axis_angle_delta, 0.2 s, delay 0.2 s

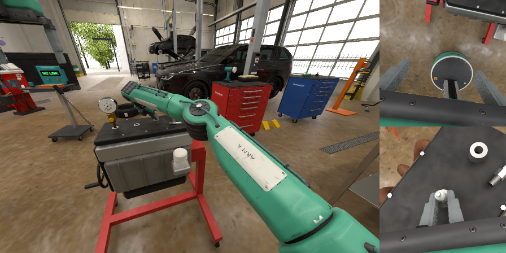R 847 -52 38, 40 -41 -82, -71 -71 0, 16. L 614 237 336, 0 0 -100, 0 -100 0, 110. Camera 143 -28 336, 84 -28 -47, -32 -95 0

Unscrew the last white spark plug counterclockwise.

right position: -0.3 0.0 0.0; rotation: 0.01 0.04 1.00 13.6; gripper: 0.0
left position: 0.0 -0.1 0.0; rotation: 0.98 0.01 -0.22 0.1
